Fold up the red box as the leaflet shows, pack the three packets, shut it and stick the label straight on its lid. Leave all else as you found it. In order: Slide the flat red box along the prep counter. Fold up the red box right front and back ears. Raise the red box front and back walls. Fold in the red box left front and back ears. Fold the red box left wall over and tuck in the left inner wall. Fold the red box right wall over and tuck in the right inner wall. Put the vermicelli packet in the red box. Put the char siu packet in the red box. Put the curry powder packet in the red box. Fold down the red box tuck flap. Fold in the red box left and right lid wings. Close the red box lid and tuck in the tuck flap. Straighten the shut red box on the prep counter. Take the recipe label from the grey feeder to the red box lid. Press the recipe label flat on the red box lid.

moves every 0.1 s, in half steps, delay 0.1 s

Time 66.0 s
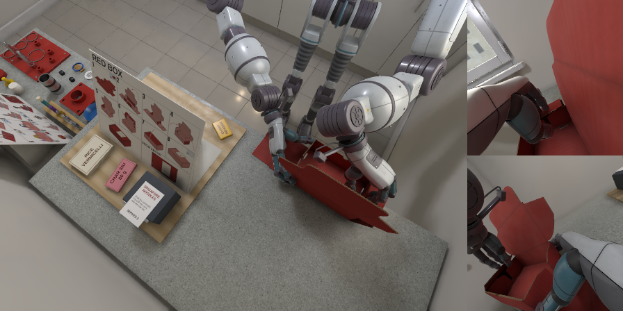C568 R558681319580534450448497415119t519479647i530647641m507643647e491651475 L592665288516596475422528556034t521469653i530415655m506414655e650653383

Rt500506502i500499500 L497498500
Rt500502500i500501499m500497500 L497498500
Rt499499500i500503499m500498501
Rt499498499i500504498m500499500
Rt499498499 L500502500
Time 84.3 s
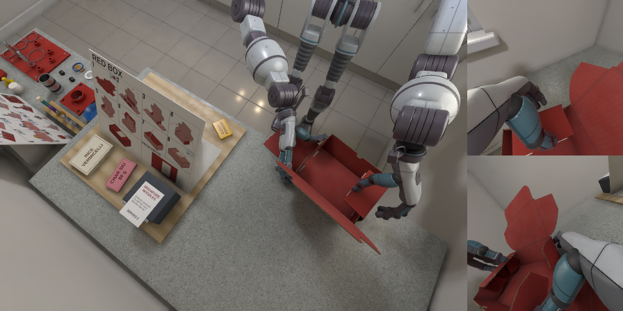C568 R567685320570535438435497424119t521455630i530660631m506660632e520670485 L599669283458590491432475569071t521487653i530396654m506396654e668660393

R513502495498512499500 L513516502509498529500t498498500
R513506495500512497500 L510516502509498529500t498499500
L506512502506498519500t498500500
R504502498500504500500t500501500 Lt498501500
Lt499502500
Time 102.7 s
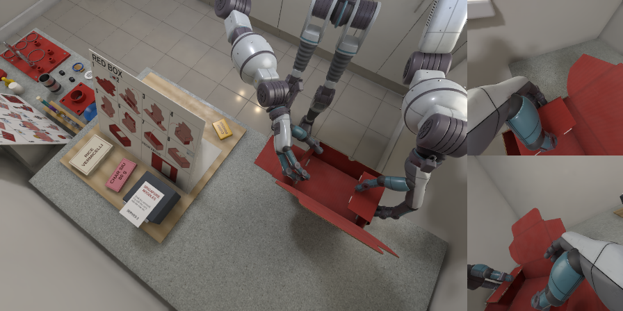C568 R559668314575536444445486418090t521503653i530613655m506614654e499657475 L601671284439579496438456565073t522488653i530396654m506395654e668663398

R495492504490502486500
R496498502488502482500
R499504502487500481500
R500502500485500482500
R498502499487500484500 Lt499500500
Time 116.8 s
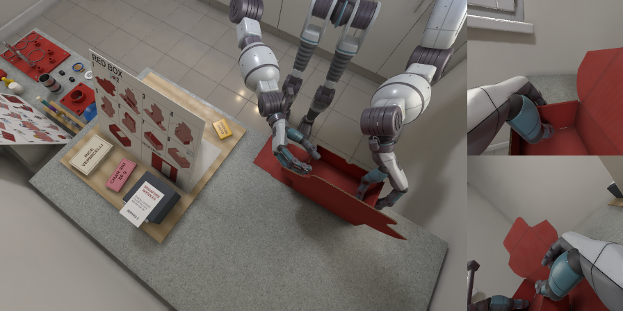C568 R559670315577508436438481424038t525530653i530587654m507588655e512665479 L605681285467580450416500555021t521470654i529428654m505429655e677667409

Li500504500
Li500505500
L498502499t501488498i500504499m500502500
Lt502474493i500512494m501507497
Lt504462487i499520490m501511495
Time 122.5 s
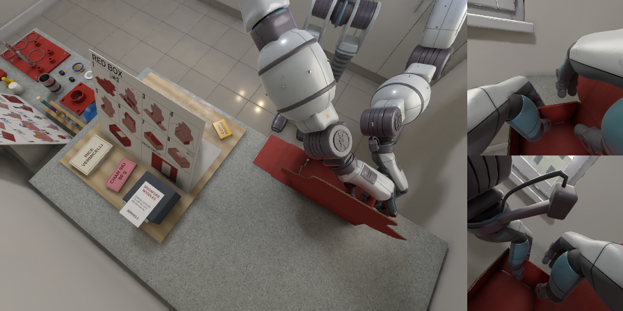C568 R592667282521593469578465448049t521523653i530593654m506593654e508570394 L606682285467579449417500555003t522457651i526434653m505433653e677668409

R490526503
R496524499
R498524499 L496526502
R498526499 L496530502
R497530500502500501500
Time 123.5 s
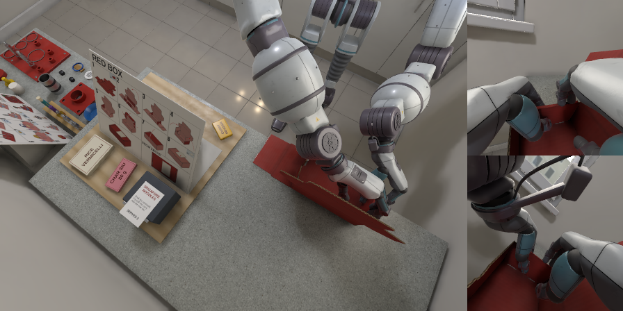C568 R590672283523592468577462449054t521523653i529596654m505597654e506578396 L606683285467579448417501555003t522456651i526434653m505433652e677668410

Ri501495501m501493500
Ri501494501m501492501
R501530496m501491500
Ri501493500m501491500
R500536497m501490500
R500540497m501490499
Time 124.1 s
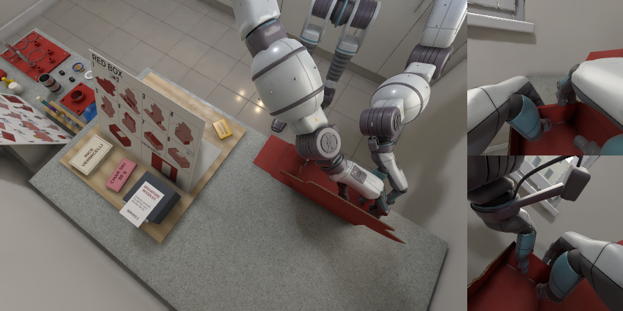C568 R590672283524591467577462449052t521523653i530595655m506596655e506578396 L606683285467579448417501555003t522457651i526434653m505433652e677668410

R498544499i501493499
Rm500489499
L497524500
Rm500489499 L498516499t503471489m501509496
Ri500493500m501488499 L498514499t501486495i502510496m501504498
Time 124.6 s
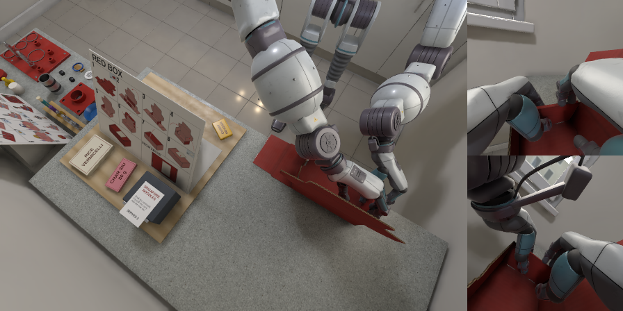C568 R590672283524591466577461449052t521523653i530594654m506596654e505579396 L606683285467579449417501555003t522457651i526434653m505433653e677668410

L498514499t500500499i500501500m500501500
Rm501488499 Lt500500499i500499500m500499500
Rm500487499 Lt500501500
Ri500493500 Li500500499m500499499
Lt499501500i499499499
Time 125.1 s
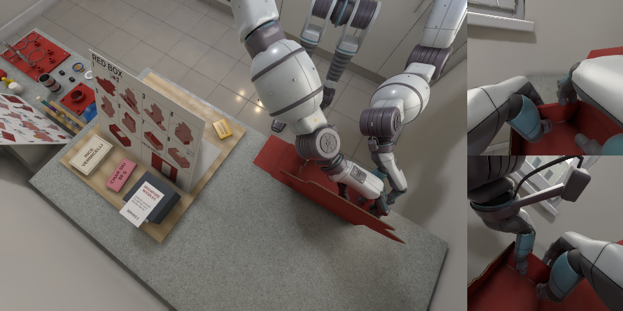C568 R591672283524591467577461450051t521523653i530593655m506595654e505579396 L606683285467580449417500555008t523459651i526431654m505431653e677668410

Rm501487499 Lt499505500i499494500m500494500
Lt499511502i501486501m500486501
Lt499512502i503484501m501484501
Ri501494499 Lt499507502i503490501m501490501
Lt500501501i503497501
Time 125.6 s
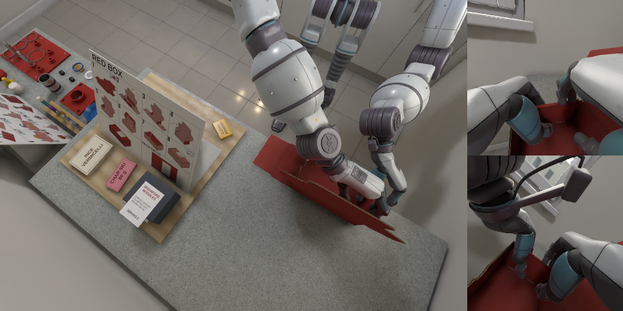C568 R591671283524591467577461450050t521523653i530592655m506594655e505578396 L606683285467580449417500555034t522470653i527416654m505416654e677668410

Ri501495499
Lt500498500
Li501500500
hold
Ri500496500
R494536501
R497522500m500488499
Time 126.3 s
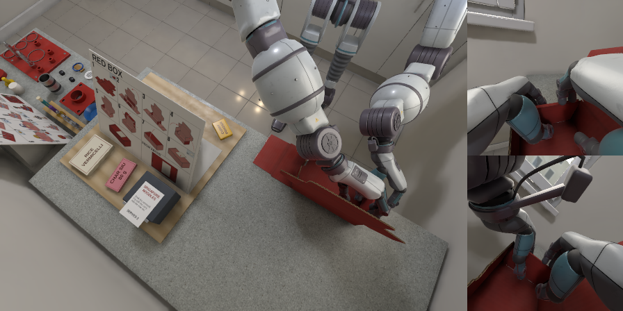C568 R591671283524591467577462450050t521523653i530593655m506594655e505578396 L606684285467580450417500555034t521469653i530415655m506414654e677668410

R500508497
R502494497m500488498
R501484498 Lm500500501
R499476502i500502500m500496498
R500482503i500504500m500507500
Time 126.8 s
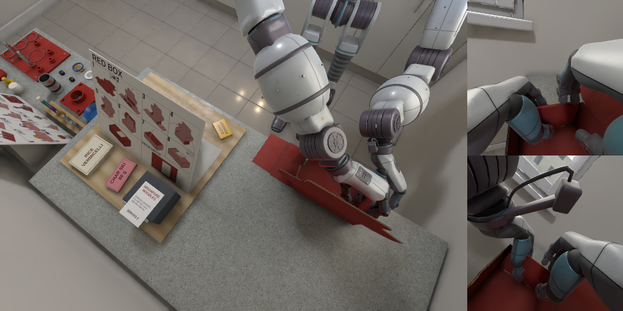C568 R590667282521593469578465448042t521523653i530589654m506582653e506570394 L605683284467580449417500555035t521470653i530415655m506414655e677668409

Rm500510501
Rm500509501
Rm500505501
hold
R500508503
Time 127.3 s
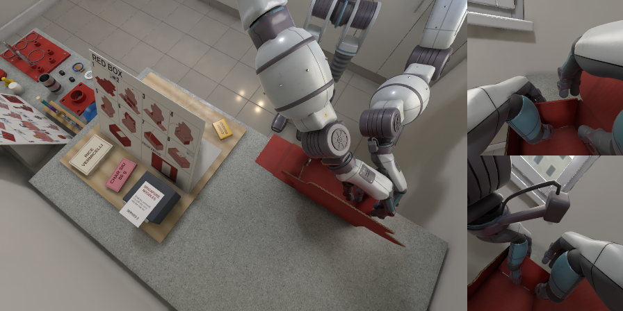C568 R591666282521593470578466448049t521523653i530593655m506593654e507568394 L605683284467580450417500555034t522470653i530415655m506414655e677668410

hold
R499510504 L502510504
R499512504 L501512506
hold
R500508503
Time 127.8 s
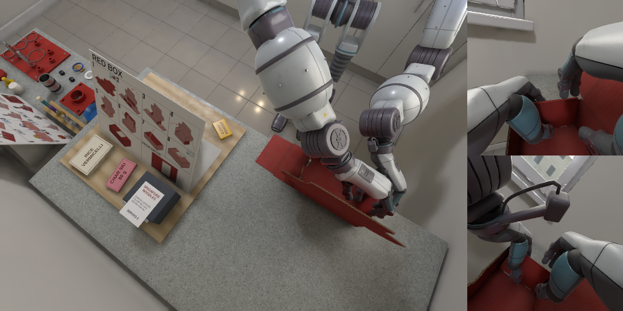C568 R590666283521593470578466448049t521523653i530593655m506593654e507569394 L605684285467580449417500555035t522470653i530415655m506414655e677668410

hold
hold
R494498508503504492500t500497500i500503500m500503500 Lm499501499
R487488518505510482500t500494500i500507500m500506500
R479480527507514473500t500491500i499510500m500509500
R475476532507516469500t500489500i499511500m500510500 Lt499499499
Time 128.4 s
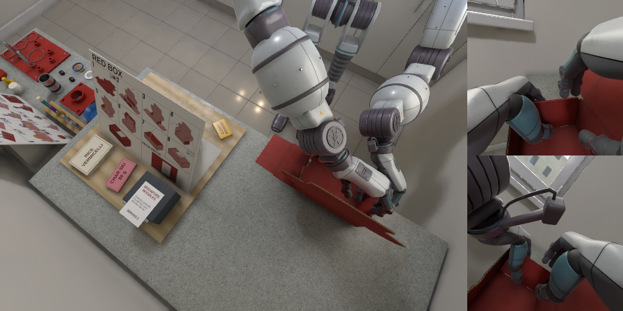C568 R589664286527592471573461444058t521519653i530597655m506597655e499572399 L606684285467580449417500555034t522470653i530415655m506415654e677668410

R471474534509518467500t500489500i500511500m500511500
R473476535510518465500t501488500i500510500m500511500
R474484533511518464500i500508500m500509500 Lm500501501
R474492533511518464500m500505500
R473500532510520465500t500498500
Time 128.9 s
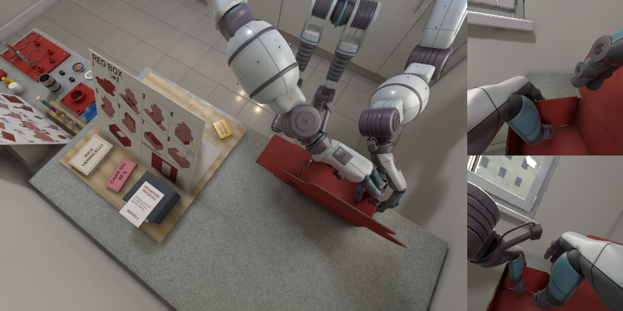C568 R583658294548583472549448430090t522503653i530613655m506613655e483586414 L606684285467580449417500555034t521469653i530415655m506415654e677668410

R470504533510520465500 Lt499499501
R471506534510518465500
R471506534508518464500
R471508534508518464500 Lt500499500
R471510534510520465500
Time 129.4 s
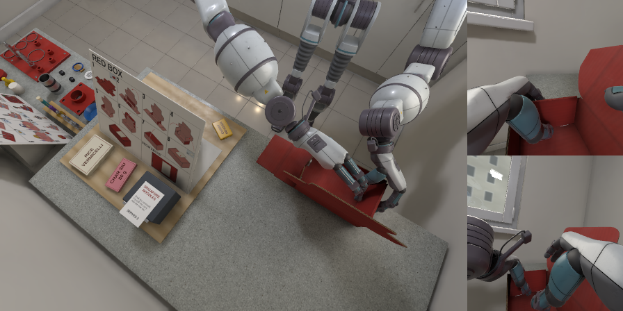C568 R577657303567568469519444419092t521502653i530614655m506614655e476608434 L606684285467580449417500555034t521469654i530415655m506415654e677668410

R474508533510520465500 Lm499500501
R474510533508518464500
R474510530508518464500
R474512526508520464500
R475514519510520465500 Lt501500500m499499500
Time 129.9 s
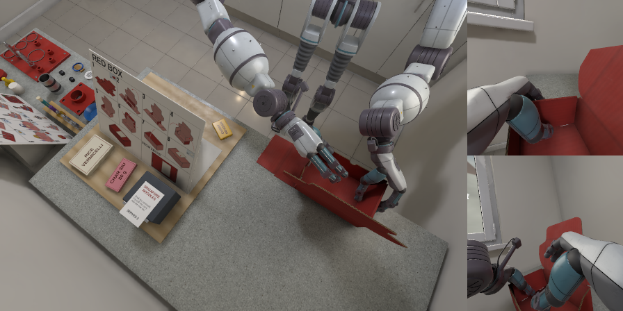C568 R570657311579548461488450414092t521502653i530614655m506614655e478630454 L606684285467580449417501555033t521469654i530415655m506415655e677668410

R478518514510520465500
R480516508508520464500 Lt501500499
R480520508510520465500 Lt500500499
R480520508510520465500
R480518508510520465500
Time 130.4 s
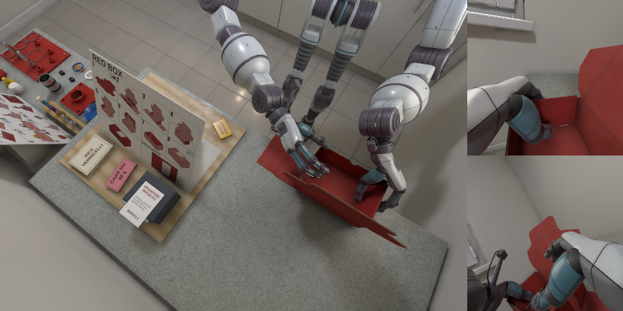C568 R564660314583527451460466415092t521502653i530614655m506614655e490649469 L606684285467580449417500555034t522469653i530415655m506415654e677668410

R483520507507520466500
R482520505507518469500
R485528504507516473500
R488532499505512479500
R496534499 Lt499500501
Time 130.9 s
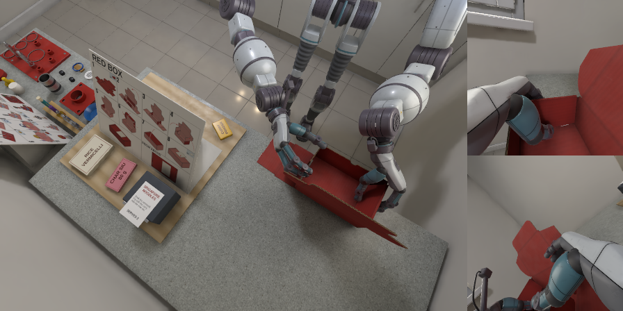C568 R559664316579509439441486421092t521502653i530614655m506614655e507663479 L606684285467580449417500555034t522469653i530415655m506415654e677668410

R500528497
R502524497 Lm499499501
R501522498t500503500i500499500m500498500 Lt499499500
R503518500m499500500
R503516500502502501500t498507501i500497501m498498500
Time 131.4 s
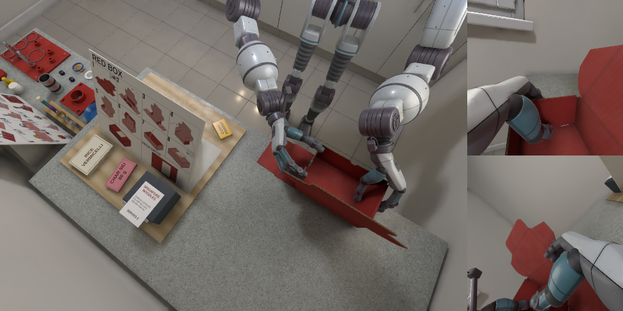C568 R559670315578506438439487422091t524503653i530614655m508614655e509663479 L606684285467580449417500555035t521470654i530415655m506414654e677668410

R501514498500502503500t497510501i500494501m498496500
Rt497511500i500494500
R500514497502500501500t497508500 Lt500498499
R500514497502500501500t497506500i500497500m497495500 Lm499500501
R498514499502502501500t497506500i500496500m497493500
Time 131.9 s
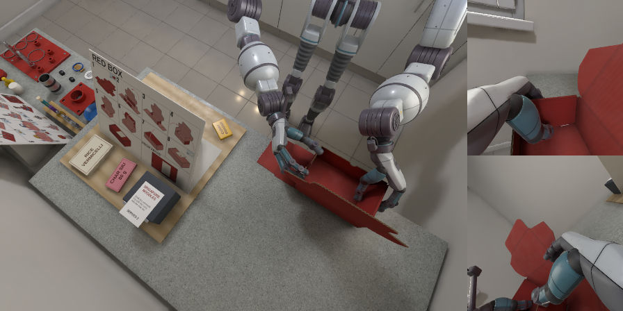C568 R559670315578506437439485422076t525513654i530607655m509613655e510664479 L606684285467580449417501555034t521469653i530415655m506415654e677668410

R500514500500502503500i500496500m497493500
Rt497505499i500496499m497493499
R500512497502502501500t496506499i500496500m497493500
R500512497502502501500t496506499i500495500m498493500
R501514498500502503500t496506499i500495500m498493500 Lt500499500
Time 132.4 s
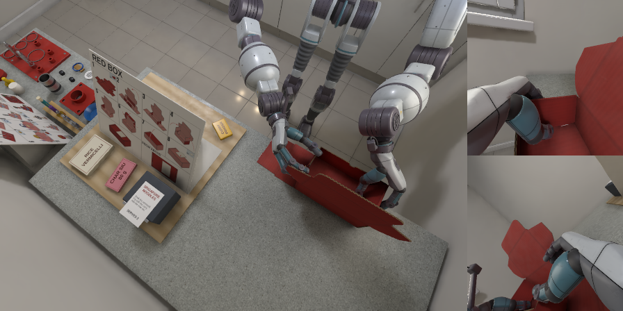C568 R559671316577506436438482424063t526520653i529601655m508606654e512666480 L606684285467580449417501555034t521469653i530415655m506415655e677668410

R501514498500502503500t496506499i500495499m498493499
R501512498500502503500t496506499i500495499m498493499
R500512497m498492500
R500512497502500501500t496504500i500497500m498492500
hold
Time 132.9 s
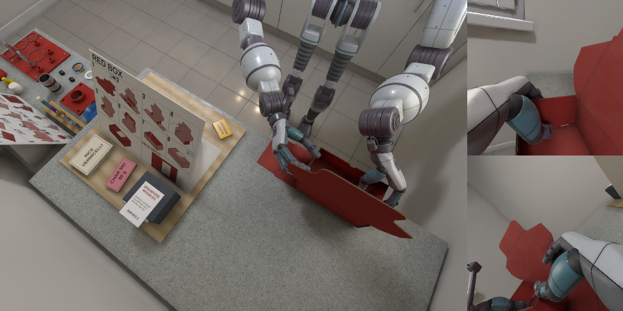C568 R559671315576507435437480425049t526528652i529593654m508601655e514666480 L606684285467580449417501555034t521469653i530415655m506415655e677668410

Rt496504500i500497500m498492499
Ri500497500m498491499
Rt497504499i500497500
Ri500497500m498491499
Rt497501500 Lt500499500i500502500m500501500
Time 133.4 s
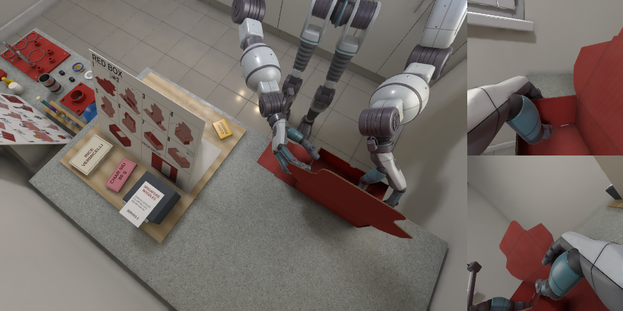C568 R559671315576507435437479425040t524533652i529589654m508598655e514666480 L606684285467580449417501555034t521469653i530415655m506415655e677668410

Rt497497501i501500500 L501508496502502501500t500500501i500505500m500505500
Rt497495501 L500506493503504502500t500501500i500506500
Rt497494501i500502501m498494499 L501506491503504502500i500506500m500505500
L501504491t500499500i500501500m500505500
R502514501t497494500i500502500 L502504494m500505501
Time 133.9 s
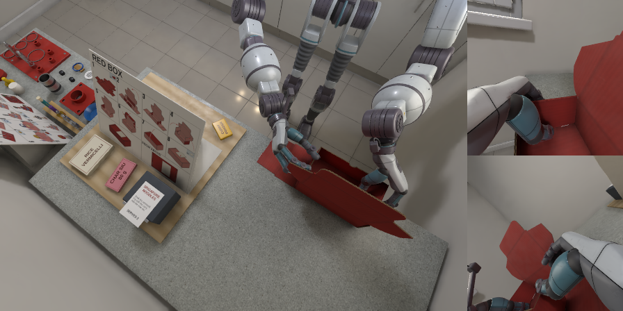C568 R559671315576507435437479425042t525531653i530590655m507596655e514666480 L606684284466580451418499557030t521471653i530421655m506421654e678668410

L502502494
L503502495t501488498i500509498m500501499
Rt496495500 L505502493t503473493i500518495m500505497e509496494
L505500493t504464487i499523491m500509495
L503498495t502480493i499515494m500506497
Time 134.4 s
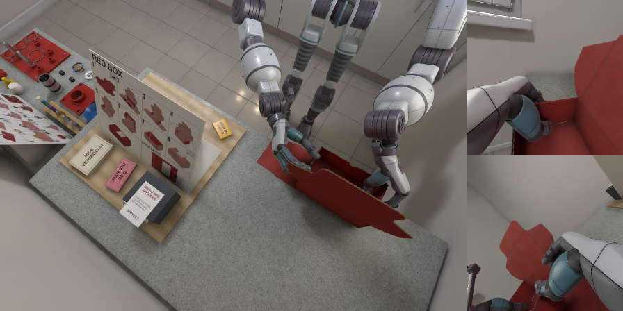C568 R559671315576507435437479425044t525529652i530591654m507596655e514666480 L607684283465580451418499557005t522454650i530430653m506428652e679667409

Rt496496501i500501500m499496499 L501498498t501489496i499513495m500504499
L501496498t501487496i500515495m500504499
L501496498
Lt502484495i500516495m501506499
Lt502480493i500517493m501507498
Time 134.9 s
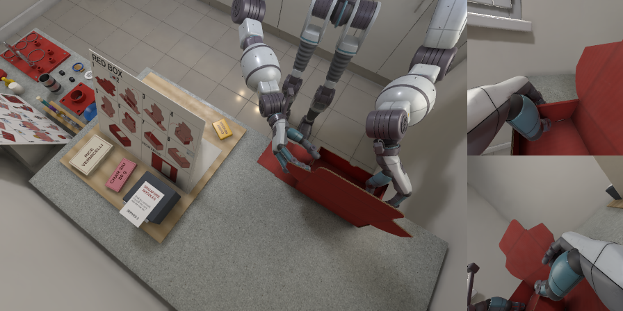C568 R559671315576507435437479425044t525529653i530592654m507596655e514666480 L608682283465580451418499557004t521456651i529432653m506430652e679667408

Lt503476491i500519492
Lt503472488i500521490m500508496
hold
Lt502470488i495523490m500510496
L500502500t500468487i490520491
hold
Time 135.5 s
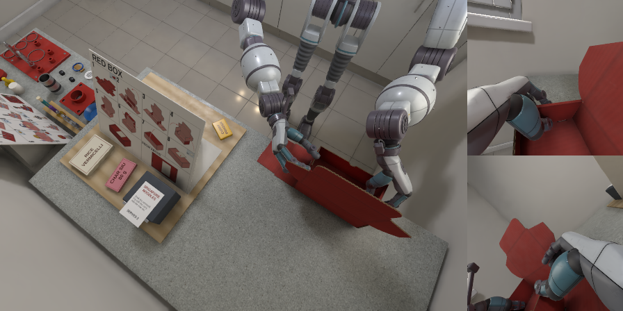C568 R559671315575507435437479425044t526529653i530592654m507595655e514666480 L608682283465580451418499557003t523456652i535433654m506431653e679667408

Lt503470487i497523489m501510495
Lt507473489i503521490m501509496
Lt506479493i503517493m501506497
L498506499t505474490i500520491m500508496
L498516499t505471488i498522490m500509496
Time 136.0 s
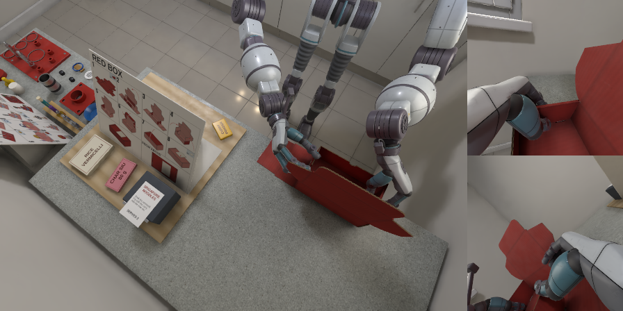C568 R559671315576507435437479425045t526528653i530592654m508595655e514666480 L608682283465580451418499557004t521456652i531433654m506432653e680667408

L498524499t505469487i498523489m500510495
L498526499t503469487
L500530500
L500538500t504468486i501522489m501508496
L500540500
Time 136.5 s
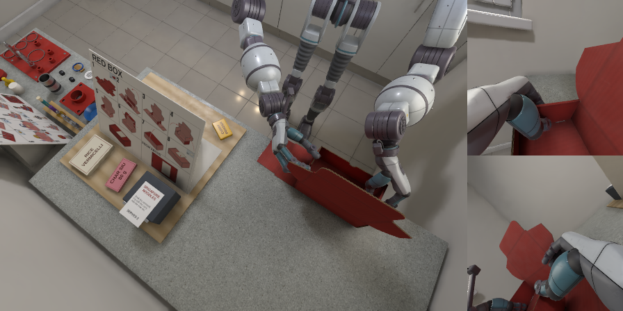C568 R559671315575507435437479425045t526529653i530592654m508596655e514666480 L608684283465579450418500557003t522456652i526433654m505432652e679667409

hold
hold
L497536498
hold
hold
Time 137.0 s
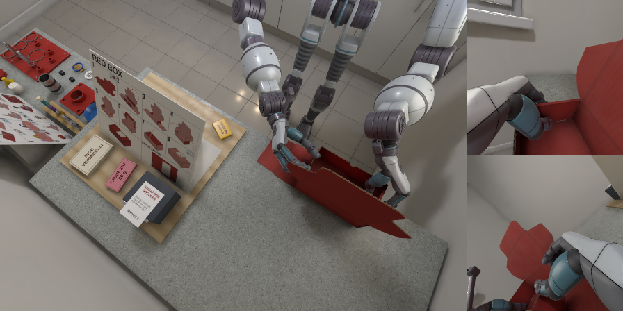C568 R559671316576506435437479425044t526530653i530592654m508597655e514666480 L608685283465579450418500557003t525456652i533433654m507432651e680667410

R502498497 L498532496
R502482497 L498526496
R504464498t496495500m498496499
R506454499t498496500i500501500m499499500
R507464497499496509500t499497500m500501500
R512482494496490517500
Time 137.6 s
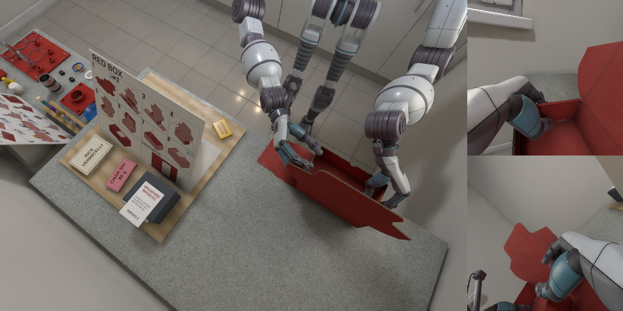C568 R560663317576508435437480425047t522524653i530592654m506593654e513666481 L608684283465579450418499557003t524456652i533433654m506432652e679668410

R518486488496486524500
R522488486494484530500
R524486487494482533500
R522488489494480533500
R524486490496480534500
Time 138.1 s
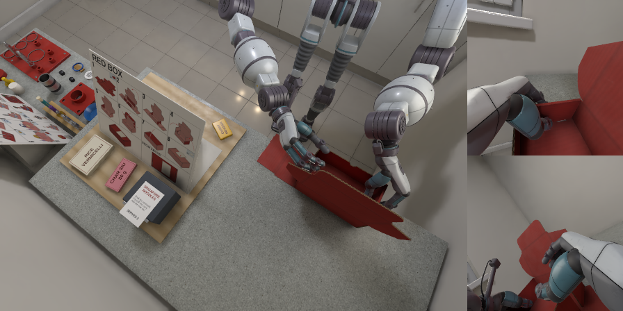C568 R566659315580524444455462419049t521523653i530593654m506593654e496654471 L608684283465579450418499557003t524456652i533433654m506432652e679667410

R525488488496482534500
R526490484494482533500
R525492481494482533500
R523492477494480533500
R524496473496480534500
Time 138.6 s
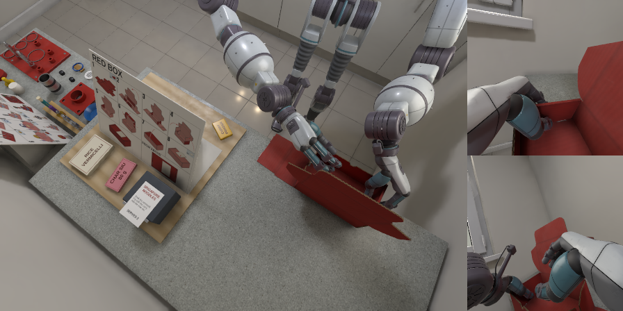C568 R572656312577544455482447417049t521523653i530593654m506593654e482636456 L608684283465579450418499557003t524456652i533433654m506432652e679667410

R523498467496482534500
R525500464495482535500
R525500464495482535500
R524500463496482534500
R525500464494482533500
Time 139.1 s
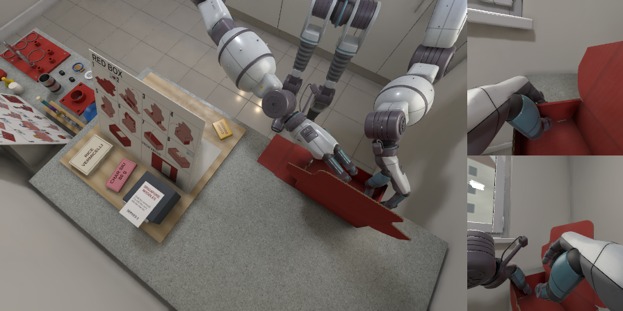C568 R578656305567564463512441420049t521523653i530593654m506593654e477612435 L608684283465579450418499557003t524456652i533433654m506432652e679667410

R526500462494482533500
R526506462496482534500
R526508462496482534500
R526516460496482534500
R526524460496482534500
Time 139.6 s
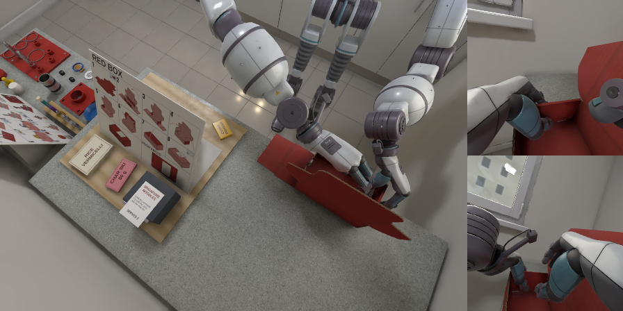C568 R584657296551580468542445428049t521523653i530593654m506593654e484588414 L608684283465579450418499557003t524456652i533433654m506432652e679667410

R527528458495484535500
R527532458493484534500
R527534458493482534500
R524534458494482533500
R522526462496486529500
